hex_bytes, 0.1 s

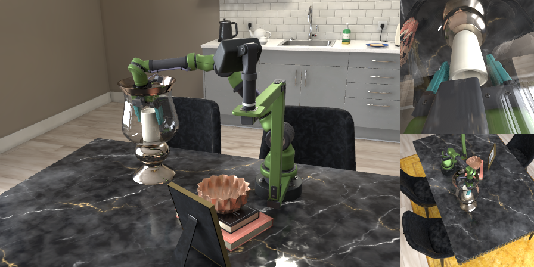R -208 481 1463, 11 97 23, -89 -1 45, 81. Camera 1502, -1 35 94, 100 3 0

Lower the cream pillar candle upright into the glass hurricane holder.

800800800800800800163
